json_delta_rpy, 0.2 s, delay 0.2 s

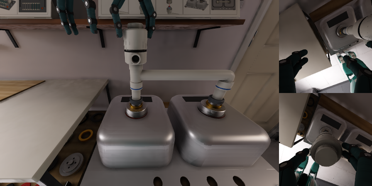R 554 16 287, -1 0 -100, 50 -86 -1, 85, tips 0 -51 145, 12 50 146, -12 50 146. L 551 182 298, 0 0 -100, -49 -87 0, 93, tips 0 56 146, 12 -55 147, -12 -55 146. Base. Head 0 30. Camera 198 0 267, 87 0 -50, 0 -100 0

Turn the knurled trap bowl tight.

{"right": {"position": {"x": -0.2, "y": -0.9, "z": -0.1}, "rotation": {"roll": 0.5, "pitch": -0.1, "yaw": 23.3}, "grip": 0.68}}
